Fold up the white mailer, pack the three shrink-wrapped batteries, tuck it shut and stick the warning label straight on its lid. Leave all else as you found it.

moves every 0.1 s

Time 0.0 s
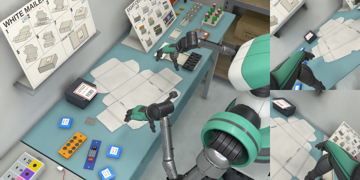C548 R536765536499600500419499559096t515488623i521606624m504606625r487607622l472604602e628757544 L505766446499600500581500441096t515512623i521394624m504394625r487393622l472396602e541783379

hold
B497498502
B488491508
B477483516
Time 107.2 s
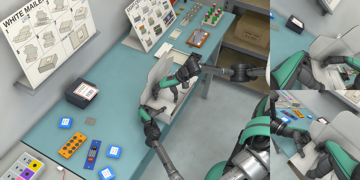C548 R532775488499599486402501521076t515501624i521592626m504592626r487593622l473594608e624768523 L519781484551525583586487451068t516508623i515395624m506456574r490460566l478461559e553752358

Li500497499
hold
hold
R500506502500498500500 Li500499500
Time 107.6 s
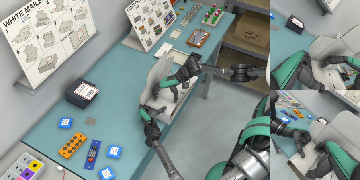C548 R532775487498599486402501521076t515501624i521592626m504592626r487593622l473594608e624768523 L519780484551525582586487451069t516508623i515393623m506456574r490460566l478461559e553752358

R499512504500497500500 Li500501501
R500515505499496500500
R501515505498495500500e509503507 Li500502501
R501518504499496500500
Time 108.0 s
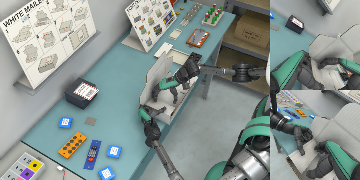C548 R532781489499599484401501514076t515501624i521593625m504592626r487593622l473594608e627769525 L519781484551525583586487451068t513508623i515394624m506456574r490460566l478461559e553752358

R501520503
R500519500500499499500 Lt497498500
R499518498i500499500 Lt498499500
R498516495 Lt499499500m500501500
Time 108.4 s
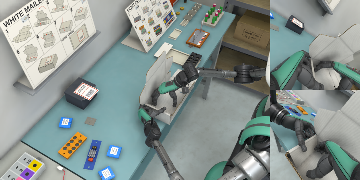C548 R532789489499599485401501513076t515501624i520592625m504592626r487593622l473594608e630771525 L519781484550525583586487451067t513507623i515394624m506456574r490460566l478461559e553752358

R497513494 Lt500499500
R497509493i501500500
R497507493 Lt500499500i501501500
R496505492
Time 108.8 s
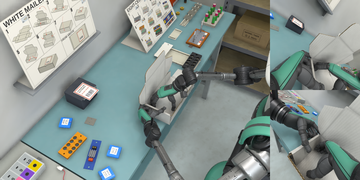C548 R531792487499599484401501513075t515501624i520591625m504592626r487592622l473594608e630772523 L519781484550526582586487451066t514507623i515395624m506457574r490460566l478461559e553752358

R495504491 Lt500500501
R494501490 Li500499500
R495499489i502502500 L501500501m499500501
R495497488i503504500 L501500502t500499500
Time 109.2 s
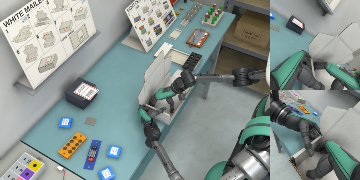C548 R529792484499599485401502514074t515501624i517588625m504592626r487592622l473594608e627772521 L519781483550526583587487452069t515509624i515393623m506457574r490460566l478461559e553752358

R494496487 L502500504t500499499m499499501
R494495487i506506500
R495494487i508507500 L505500506i500502500m500499501
Ri509508500 L506500506t499499500
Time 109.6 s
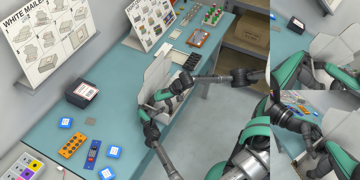C548 R527791481500599486401503516074t515501624i516588625m504593626r487592622l473594608e625772519 L518781483549526583587487452066t517508623i516395624m506457574r490460566l478461559e553751357

Ri510508500 Li500501500
Ri511509500 Li500499500m500499502
Ri511509499 Lt497499500
Ri512510499 Lm501498502
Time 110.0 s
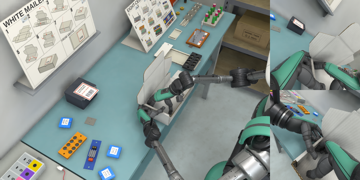C548 R527791481500599485401503516074t515501624i517589626m504593626r487592622l473594608e624771519 L518781483549526583587488452067t517507623i516394624m506457574r490460566l478461559e553751357

hold
R498496492i511510499
Ri511510498 Lt497499500
Lt496499500
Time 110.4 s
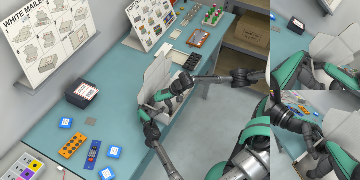C548 R527792481501599485401503516076t515501624i521592626m504593626r487592622l473594608e624771518 L518780483549526583587488452067t517507623i515394624m507456573r490460566l478461559e553751357

hold
Lm499500503
hold
hold
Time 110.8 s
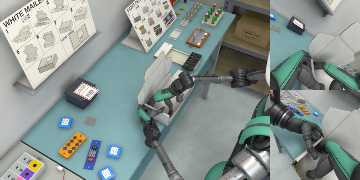C548 R527792481500599485401503516076t515501624i522593625m504593626r487592622l473594608e625772519 L518780483549526583587488452067t515507623i515394624m506456573r490460566l478461559e553751357

Lm500500504
hold
Ri508506499
hold
Lm499499504
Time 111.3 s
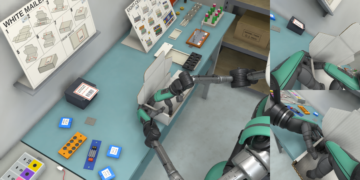C548 R527792481500599485401503516076t515501624i522593625m504593626r487592622l473594608e625772519 L518780483549526583587487452067t516507623i515395624m506457574r490460566l478461559e553751357

Ri507506499
hold
hold
Ri507505499
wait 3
Ri506505499
Lm500500504
hold
Ri506505499 Lt498500500
hold
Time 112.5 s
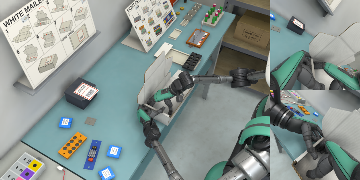C548 R527792481500599485401503516076t515501624i521592625m504593626r487592622l473594608e625772519 L518781483549526583587487452067t515508623i515395624m506457574r490460566l478461559e553751357

Lm500499504
Ri507505499
hold
Lm500499504
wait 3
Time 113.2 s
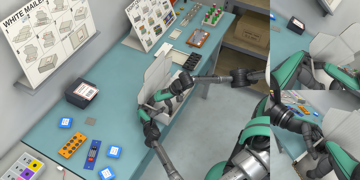C548 R527792481500599485401503516076t515501624i521592625m504593626r487592622l473594608e625772519 L518781483549526583587487452067t516508623i515395624m506457574r490460566l478461559e553751357

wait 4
Lm500498504
hold
hold
hold
Ri507506500
hold
hold
Lt496499500
Ri506504499
Lm500499505
hold
Li499499499
